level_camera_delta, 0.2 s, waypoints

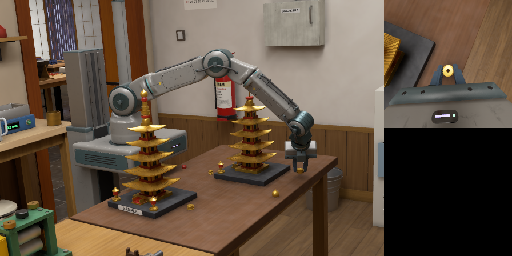R 363 597 1852, 7 87 49, 99 0 -13, 25. Base. Camera 631, -1 22 98, 100 6 0

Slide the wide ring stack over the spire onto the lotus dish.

R490448501500500500475
